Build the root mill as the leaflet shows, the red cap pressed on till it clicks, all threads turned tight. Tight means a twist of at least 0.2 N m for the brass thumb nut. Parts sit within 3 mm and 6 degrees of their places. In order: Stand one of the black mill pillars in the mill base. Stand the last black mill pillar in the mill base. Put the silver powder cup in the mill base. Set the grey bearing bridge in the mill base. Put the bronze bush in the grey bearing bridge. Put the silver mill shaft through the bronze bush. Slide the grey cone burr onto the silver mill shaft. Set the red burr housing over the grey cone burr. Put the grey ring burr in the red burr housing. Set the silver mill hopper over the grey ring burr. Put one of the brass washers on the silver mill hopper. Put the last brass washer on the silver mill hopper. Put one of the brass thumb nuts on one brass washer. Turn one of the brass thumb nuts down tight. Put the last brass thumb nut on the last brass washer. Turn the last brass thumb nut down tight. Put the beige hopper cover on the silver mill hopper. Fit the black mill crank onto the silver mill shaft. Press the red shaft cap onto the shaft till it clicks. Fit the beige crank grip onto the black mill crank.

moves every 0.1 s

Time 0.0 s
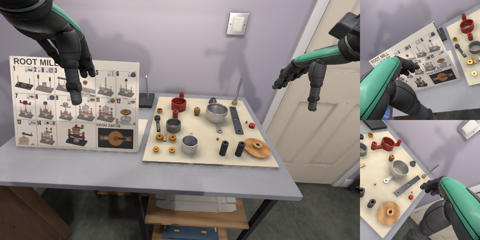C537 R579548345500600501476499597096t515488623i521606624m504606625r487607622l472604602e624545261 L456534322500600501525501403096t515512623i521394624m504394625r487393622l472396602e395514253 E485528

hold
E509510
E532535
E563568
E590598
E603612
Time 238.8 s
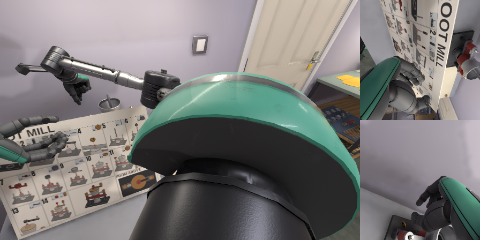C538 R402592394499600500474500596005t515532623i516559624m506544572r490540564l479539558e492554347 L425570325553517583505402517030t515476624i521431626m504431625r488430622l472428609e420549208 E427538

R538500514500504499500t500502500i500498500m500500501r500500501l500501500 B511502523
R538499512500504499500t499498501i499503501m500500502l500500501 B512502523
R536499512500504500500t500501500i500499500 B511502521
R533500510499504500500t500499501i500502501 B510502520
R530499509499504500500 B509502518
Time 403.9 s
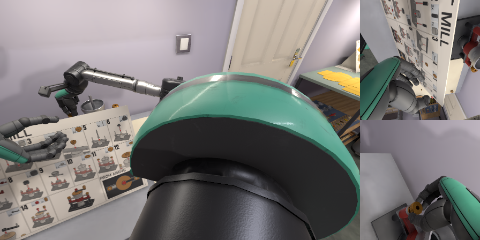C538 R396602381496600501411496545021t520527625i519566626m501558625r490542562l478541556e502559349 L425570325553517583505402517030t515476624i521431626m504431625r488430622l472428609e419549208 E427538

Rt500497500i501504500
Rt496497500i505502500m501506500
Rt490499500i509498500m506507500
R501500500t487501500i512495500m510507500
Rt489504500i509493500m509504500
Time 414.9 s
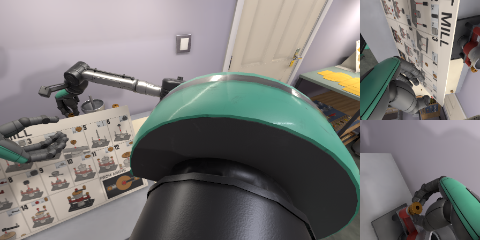C538 R396602381496600501411496545019t511529625i527562626m509563625r490542562l478541556e502559349 L425570325553517583505402517030t515476624i521431626m504431625r488430622l472428609e419549208 E427538

Rt509512497i494495498m496492498
Rt508513496i494495498m496492498
Rt507513496i495494498m497492498
Rt506514496i496493498m498492498
Rt503500500i498500500m497499501
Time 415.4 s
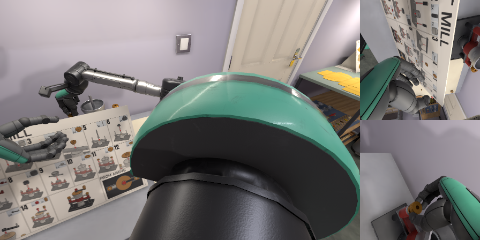C538 R396602381496600501411496545018t520528625i519565626m503557625r490542562l478541556e502559349 L425570325553517583505402517030t515476624i521431626m504431625r488430622l472428609e419549208 E427538

Rt502497500i499503500m496503501
Rt501496500i500504500
Rt498497500i503503500m499505500
R500500500t492498500i508500500m504507500
Rt488501500i511496500m509508500
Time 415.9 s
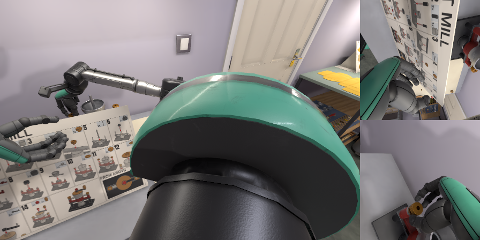C538 R396602381496600501411496545028t515524625i525569626m502565625r490542562l478541556e502559349 L425570326553517583505402517030t515476624i521431626m504431625r488430622l472428609e419549208 E427538

Rt487502500i510494500m510506500
Rt493505499i505494499m507501499
Rt500509499i499493499m503496499
Rt505514498i495491498m501492498
Rt506514498i495492499m499491499
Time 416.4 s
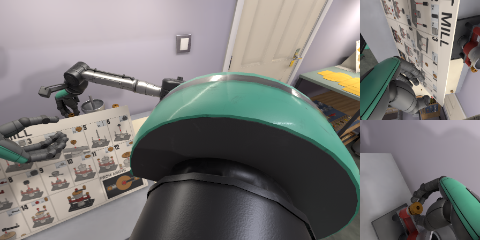C538 R396602381496600501411496545017t507531624i530560626m512565625r490542562l478541556e502559349 L425570326553517583505402517030t515476624i521431626m504431625r488430622l472428609e419549208 E427538

Rt508510498i496494498m499492498
Rt508510498i496495498m497493498
Rt509510497i495495498m496492498
Rt509511497i494495498m496492498
Rt509512497i494495498m496492498
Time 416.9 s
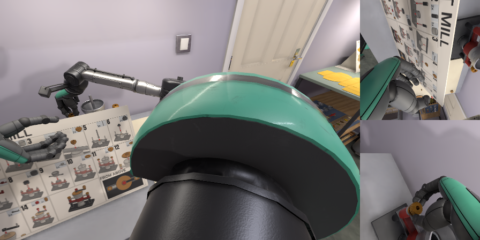C538 R396602381496600501411496545020t512529625i525563626m508563625r490542562l478541556e502559349 L425570325553517583505402517030t515476624i521431626m504431625r488430622l472428609e419549208 E427538

Rt509513497i494495498m496491498
Rt508514496i495494498m496491498
Ri496493498
Rt504514496i497493498m499492498
Rt501499499i499502499m497501500
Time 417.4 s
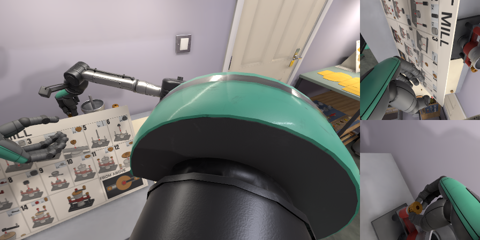C538 R396602381496600501411496545019t520528625i519566626m503558625r490542562l478541556e502559349 L425570325553517583505402517030t515476624i521431626m504431625r488430622l472428609e419549208 E427538

Rt501496499i500505499m496503500
Rt500496500i502504500m496504500
Rt495497500i506501500m501506500
Rt489499500i510497500m507508500
Rt486502500i511494500m511507500
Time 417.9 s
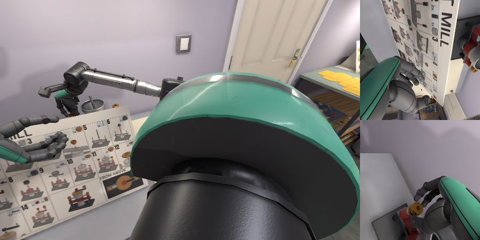C538 R396602381496600501411496545028t512524624i527568625m504567625r490542562l478541556e502559349 L425570326553517583505402517030t515476624i521431626m504431625r488430622l472428609e419549208 E427538

Rt490504500i507494500m509504500
Rt497508500i501493500m505498500
Rt504512499i497492499m502493499
Rt506514497i495491498m500491498
Rt508511498i496494499m499492498
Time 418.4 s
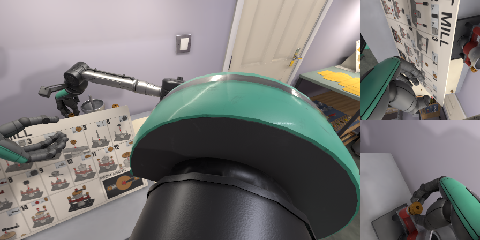C538 R396602381496600501411496545016t507531624i530560625m512565625r490542562l478541556e502559349 L425570325553517583505402517030t515476624i521431626m504431625r488430622l472428609e419549208 E427538

Rt508510498i496495499m498493498
Rt509510498i495495498m497493498
Rt509511497i494495498m496493498
Rt509511497i494496498m495492498
Rt509512496i494495498m495492498
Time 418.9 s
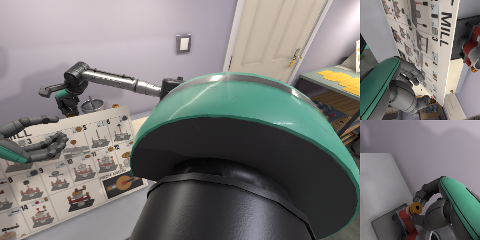C538 R396602381496600501411496545019t513529625i525564626m507562625r490542562l478541556e502559349 L425570325553517583505402517030t515476624i521431626m504431625r488430622l472428609e419549208 E427538

Rt508513496i494495498m496492498
Rt507514496i495494498m498492498
Rt506514496i496493498m499493498
Rt503500500i498501500m497500501
Rt502497500i500504500m496503501
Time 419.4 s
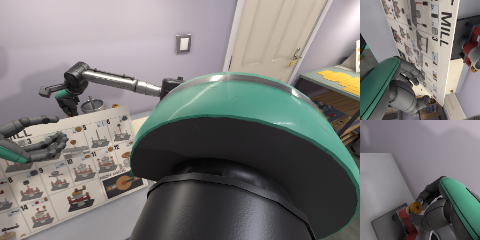C538 R396602381496600501411496545020t520527625i518566626m502558625r490542562l478541556e502559349 L425570325553517583505402517030t515476624i521431626m504431625r488430622l472428609e419549208 E427538

Rt501496500i501504500m496504501
Rt497497500i504502500m500505500
Rt491498500i509499500m505507500
Rt487501500i512495500m510508500
Rt488502500i510494500m510506500
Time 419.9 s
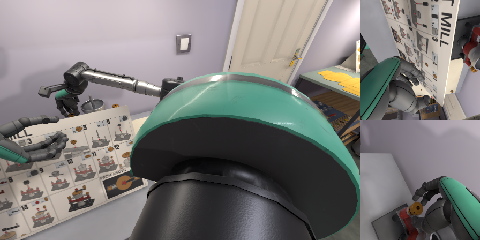C538 R396602381496600501411496545028t509524625i530566626m507568626r490542562l478541556e502559349 L425570326553517583505402517030t515476624i521431626m504431625r488430622l472428609e419549208 E427538

Rt495506499i504494499m507500499
Rt501511499i498493499m503494499
R500500500t506514498i495491498m500491498
Rt508511498i495493498m498491498
hold
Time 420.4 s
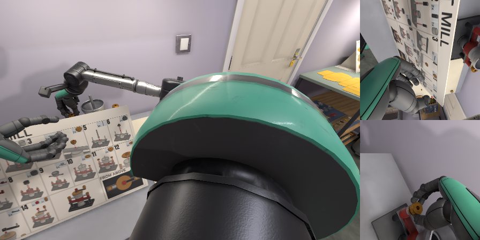C538 R396602381496600501411496545017t508530625i530560625m511564625r490542562l478541556e502559349 L425570326553517583505402517030t515476624i521431626m504431625r488430622l472428609e419549208 E427538

Rt508510498i495495499
Rt508511497i495496498m497493498
Rt509512497i494496498m496492498
Rt509512497i494495498m495492498
Rt508513496i494495498m496491498
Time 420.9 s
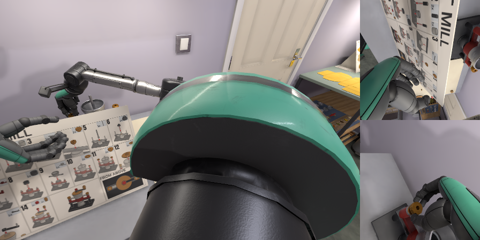C538 R396602381496600501411496545020t515528625i523564626m506561625r490542562l478541556e502559349 L425570326553517583505402517030t515476624i521431626m504431625r488430622l472428609e419549208 E427538

Rt507514496i495494498m497491498
Ri496494498m498492498
Rt502501500i497500500m497499500
Rt501498499i499503499m496502500
Rt501497499i500505499m496504500
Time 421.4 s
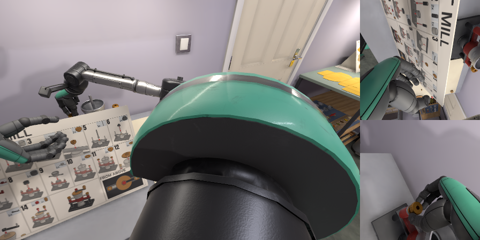C538 R396602381496600501411496545022t520526625i518567625m501559625r490542562l478541556e502559349 L425570326553517583505402517030t515476624i521431626m504431625r488430622l472428609e419549208 E427538

Rt499497499i503503500m498504500
Rt494498500i507500500m503506500
Rt489500500i511496500m508507500
Rt487502500i511494500m511507500
Rt492504500i506494500m508503500
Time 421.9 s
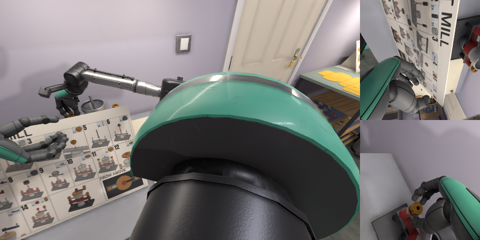C538 R396602381496600501411496545027t508525624i532565625m509569625r490542562l478541556e502559349 L425570326553517583505402517030t515476624i521431626m504431625r488430622l472428609e419549208 E427538

Rt498508500i500493500m504497500
Rt504513499i496492499m501492499
Rt506514497i495491498m499491498
Rt508511498i496494499m499492498
Rt508510498i496495499m498493498
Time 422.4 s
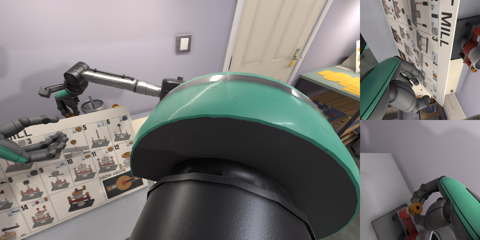C538 R396602381496600501411496545017t508530624i530560626m512564625r490542562l478541556e502559349 L425570325553517583505402517030t515476624i521431626m504431625r488430622l472428609e419549208 E427538

Rt509510498i495495498m497493498
Rt509511497i494496498m496493498
Rt509512497i494496498m495492498
Rt509513496i494495498m496492498
Rt508513496i494494498m496492498
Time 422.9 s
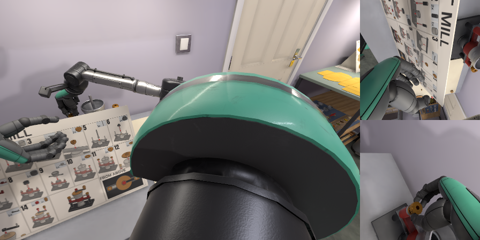C538 R396602381496600501411496545019t515528625i523564626m505560625r490542562l478541556e502559349 L425570325553517583505402517030t515476624i521431626m504431625r488430622l472428609e419549208 E427538

Rt507514496i495494498m498492498
Rm499493498
Rt502499499i499502499m497501500
Rt502496500i500505500m496504501
Rt501496500i501504500
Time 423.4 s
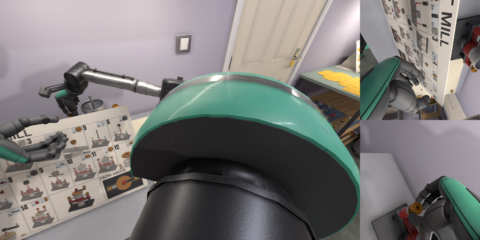C538 R396602381496600500411496545024t520526625i519568626m500560625r490542562l478541556e502559349 L425570326553517583505402517030t515476624i521431626m504431625r488430622l472428609e419549208 E427538

Rt496497500i505502500m500506500
Rt490499500i509498500m506507500
Rt487502500i511494500m510507500
Rt490504500i508493500m510504500
Rt496507499i503493499m506499499
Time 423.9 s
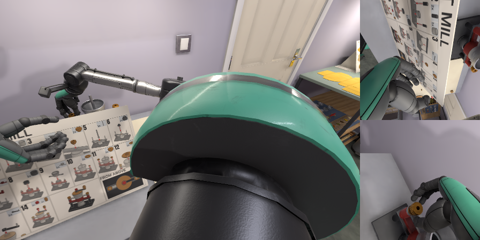C538 R396602381496600501411496545024t507527625i532563626m510569625r490542562l478541556e502559349 L425570326553517583505402517030t515476624i521431626m504431625r488430622l472428609e419549208 E427538

Rt502511499i497493499m502494499
Rt505514497i495492498m500491498
Rt508511498m499492498
Ri496495499
Rt508510498i495495499m497493498
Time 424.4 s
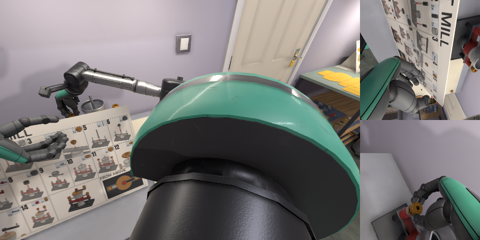C538 R396602381496600501411496545018t509530625i529561626m512564625r490542562l478541556e502559349 L425570325553517583505402517030t515476624i521431626m504431625r488430622l472428609e419549208 E427538

Rt508511497i495495498m496492498
Rt509512497i494495498m495492498
Rt509512497i494495498m495492498
Rt508513496i494495498m496492498
Rt507514496i495494498m497492498
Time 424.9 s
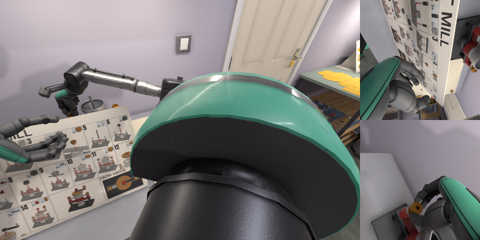C538 R396602381496600501411496545020t517528625i521565626m504560625r490542562l478541556e502559349 L425570326553517583505402517030t515476624i521431626m504431625r488430622l472428609e419549208 E427538

Ri496493498m498492498
Rt502501499i498501499m498499500
Rt501498500i499504500m496503501
Rt501497500i500505500m497504501
Rt498497500i503503500m499505500
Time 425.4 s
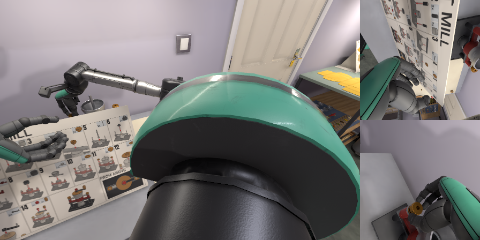C538 R396602381496600501411496545025t520525625i519569626m499561625r490542562l478541556e502559349 L425570326553517583505402517030t515476624i521431626m504431625r488430622l472428609e419549208 E427538

R500500500t493498500i508499500m504506500
Rt488500500i511495500m509507500
Rt487502500i511493500m510506500
Rt493505499i505494499m507502499
Rt500510499i499493499m503496499
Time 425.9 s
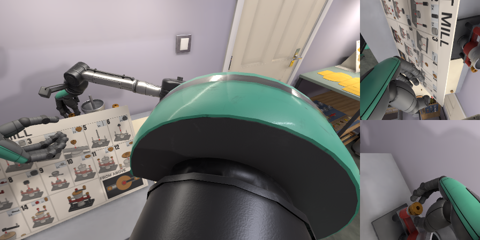C538 R396602381496600501411496545023t506527624i532562625m511568625r490542562l478541556e502559349 L425570326553517583505402517030t515476624i521431626m504431625r488430622l472428609e419549208 E427538

Rt505514498i495492499m501492499
Rt506514498i495492499m500491499
Rt508510498i496494498m499493498
Rt508510498i496495498m497493498
Rt509510497i495495498
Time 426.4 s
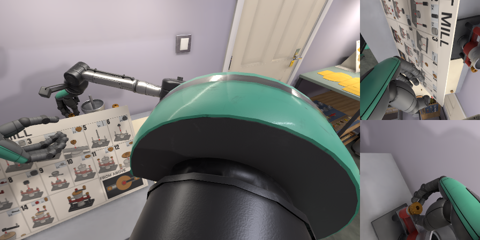C538 R396602381496600501411496545018t509530625i528561626m511563625r490542562l478541556e502559349 L425570325553517583505402517030t515476624i521431626m504431625r488430622l472428609e419549208 E427538

Rt509511497i494496498m496493498
Rt509512497i494496498m496492498
Rt509513497i494495498m495492498
Rt508513496i495494498m496492498
Rt507514496i496494498m497492498
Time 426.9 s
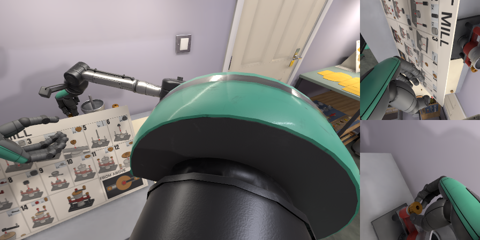C538 R396602381496600501411496545019t517528625i521565626m504559625r490542562l478541556e502559349 L425570325553517583505402517030t515476624i521431626m504431625r488430622l472428609e419549208 E427538

Ri497493498m499493498
Rt502499500i499502500m497502501
Rt502496500i500505500m496504501
Rt500496500i502504500m497505501
Rt495497500i506501500m502506500
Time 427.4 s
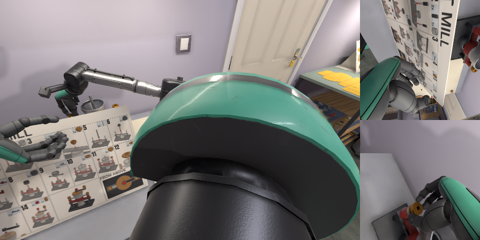C538 R396602381496600501411496545026t520525625i520570626m499562625r490542562l478541556e502559349 L425570326553517583505402517030t515476624i521431626m504431625r488430622l472428609e419549208 E427538

Rt489499500i510497500m508507500
Rt487502500i511494500m511507500
Rt490504500i507494500m509504500
Rt497508499i501493499m505498499
Rt503512498i497492498m501493498
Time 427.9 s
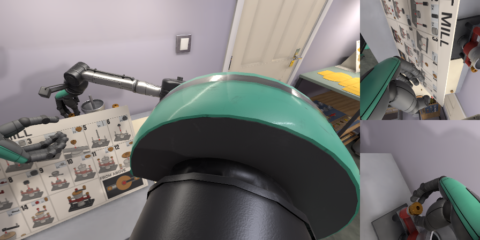C538 R396602381496600501411496545020t506529625i531561625m512567625r490542562l478541556e502559349 L425570326553517583505402517030t515476624i521431626m504431625r488430622l472428609e419549208 E427538

Rt506514497i495491498m499491498
Rt508511498i496494499m498492498
Rt508510498i496495499
Rt509511497i495496498m497493498
Rt509511497i494496498m496493498
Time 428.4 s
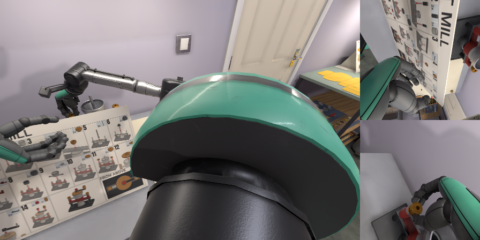C538 R396602381496600501411496545019t510529625i528562626m510563625r490542562l478541556e502559349 L425570325553517583505402517030t515476624i521431626m504431625r488430622l472428609e419549208 E427538

Rt509512497i494496498m496492498
Rt508513496i494495498m496492498
Rt508514496i495494498m496492498
Ri495494498m497492498
Rt505514496m498493498
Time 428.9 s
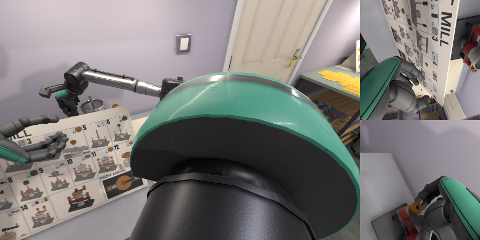C538 R396602381496600501411496545018t519528625i520565626m503558624r490542562l478541556e502559349 L425570325553517583505402517030t515476624i521431626m504431625r488430622l472428609e419549208 E427538

Rt502500500i498501500m497501501
Rt502497500i500504500m496504501
Rt501496500i501504500
Rt497497499i504502499m500505500
Rt491499500i508499500m505507500
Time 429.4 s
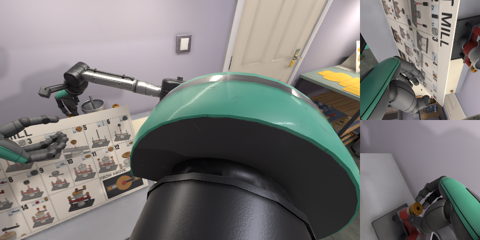C538 R396602381496600501411496545027t518524624i521569625m500563625r490542562l478541556e502559349 L425570326553517583505402517030t515476624i521431626m504431625r488430622l472428609e419549208 E427538

Rt487501500i511495500m510508500
Rt488503500i510494500m510506500
Rt494506500i504494500m507500500
Rt501510499i498493499m503494499
Rt506514498i495491499m500491499
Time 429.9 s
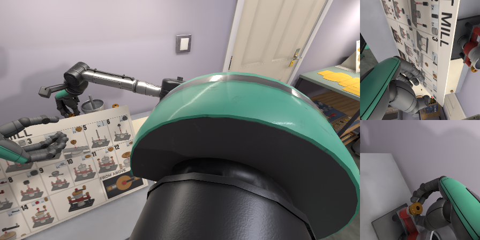C538 R396602381496600501411496545018t506530624i531560625m512566625r490542562l478541556e502559349 L425570326553517583505402517030t515476624i521431626m504431625r488430622l472428609e419549208 E427538

Rt509511498i495493499m498491498
hold
Rt508510498i496495498
Rt508511497i495495498m497493498
Rt509511497i494496498m496493498
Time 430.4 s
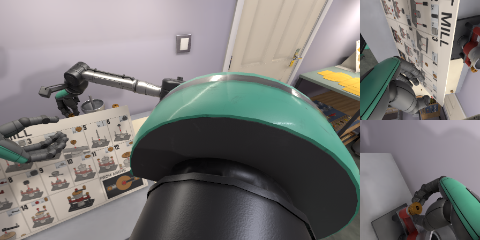C538 R396602381496600501411496545018t510529625i527562626m510563625r490542562l478541556e502559349 L425570325553517583505402517030t515476624i521431626m504431625r488430622l472428609e419549208 E427538

Rt510512497i494496498m495492498
Ri494495498m496492498
Rt508514496i495494498m497491498
Ri496493498m498492498
Rt504501499i497500499m497499500
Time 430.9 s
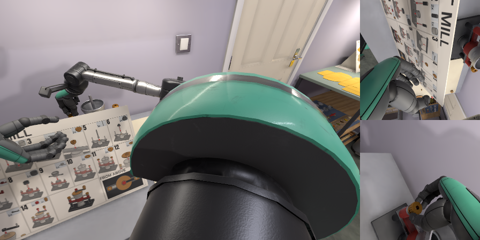C538 R396602381496600501411496545019t519528625i519565626m503558625r490542562l478541556e502559349 L425570325553517583505402517030t515476624i521431626m504431625r488430622l472428609e419549208 E427538

Rt503498499i499503499m496501500
Rt502497499i500504499m496503500
Rt499497500i503503500m498504500
Rt494498500i507500500m503506500
Rt488500500i511496500m508507500
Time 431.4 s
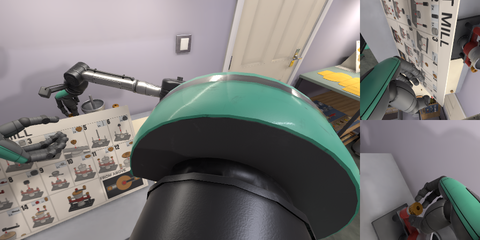C538 R396602381496600501411496545027t516524624i524569625m501564625r490542562l478541556e502559349 L425570326553517583505402517030t515476624i521431626m504431625r488430622l472428609e419549208 E427538

Rt487502500i511494500m511507500
Rt491504500i506494500m508503500
Rt499508499i500493499m504497499
Rt504513499i496492499m501492499
Rt506514498i495492499m500491499
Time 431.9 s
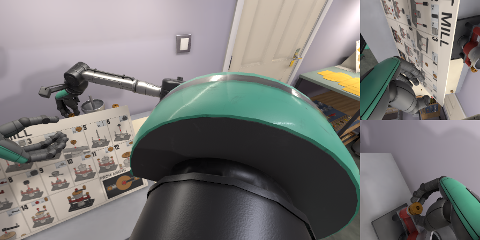C538 R396602381496600501411496545017t507530624i530560625m512565625r490542562l478541556e502559349 L425570326553517583505402517030t515476624i521431626m504431625r488430622l472428609e419549208 E427538

Rt508511498i496495499m499492498
Ri496495499m498493498
Rt509511497i495495498m497493497
Rt509511497i494496498m496492498
Rt509512497i494496498m495492498
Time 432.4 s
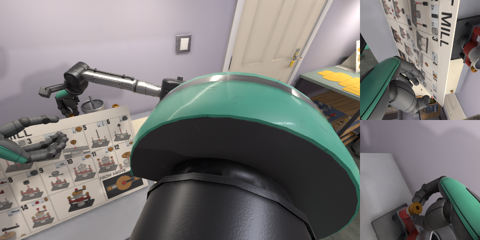C538 R396602381496600501411496545019t512528625i526563626m509563625r490542562l478541556e502559349 L425570326553517583505402517030t515476624i521431626m504431625r488430622l472428609e419549208 E427538

Rt509513496i494495498m495492498
Rt508514496i494494498m496492498
Ri495494498m497492498
Rt505514496m499493498
Rt502499500i499502500m497501501
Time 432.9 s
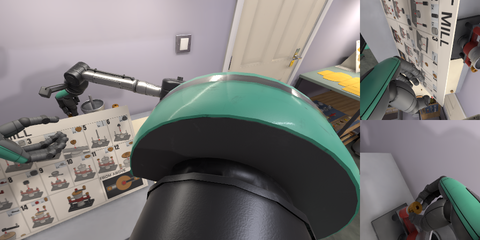C538 R396602381496600501411496545018t520528625i519565626m503557624r490542562l478541556e502559349 L425570325553517583505402517030t515476624i521431626m504431625r488430622l472428609e419549208 E427538

Rt501496500i500505500m496504501
Ri501504500m496505501
Rt496497500i505502500m500506500
R500500500t490499500i509498500m506507500
Rt487501500i511494500m511507500
